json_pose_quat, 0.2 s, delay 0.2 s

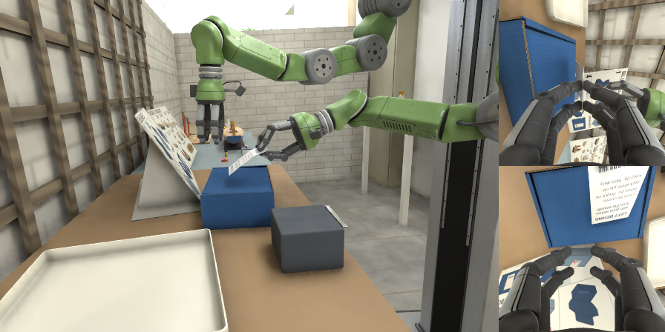R 605 -9 992, 7 0 -100, 8 100 1, 26, tips 19 -21 147, 18 21 146, -18 20 146, -18 -21 146. L 472 46 963, 94 7 -35, 35 2 94, 0, tips 18 7 145, 18 -5 145, -18 -4 146, -18 7 146. Base. Camera 496 822 1112, 1 -97 -24, -100 0 -5
{"right": {"position": [0.605, -0.009, 0.992], "rotation": [0.037, 0.042, 0.998, 0.002], "gripper": 0.026, "thumb": [0.019, -0.021, 0.147], "index": [0.018, 0.021, 0.146], "middle": [-0.018, 0.020, 0.146], "ring": [-0.018, -0.021, 0.146]}, "left": {"position": [0.472, 0.046, 0.963], "rotation": [0.387, 0.559, 0.601, 0.421], "gripper": 0.000, "thumb": [0.018, 0.007, 0.145], "index": [0.018, -0.005, 0.145], "middle": [-0.018, -0.004, 0.146], "ring": [-0.018, 0.007, 0.146]}, "base": [0.000, 0.000, 0.000]}

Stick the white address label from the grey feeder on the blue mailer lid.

{"right": {"position": [0.603, -0.005, 0.993], "rotation": [0.038, 0.042, 0.998, 0.000], "middle": [-0.018, 0.021, 0.146]}, "left": {"position": [0.470, 0.050, 0.964], "rotation": [0.389, 0.558, 0.601, 0.420], "gripper": 0.001, "thumb": [0.018, -0.004, 0.140], "index": [0.018, 0.009, 0.139], "middle": [-0.018, 0.012, 0.137], "ring": [-0.018, -0.012, 0.135]}, "base": [0.010, -0.015, -0.001]}
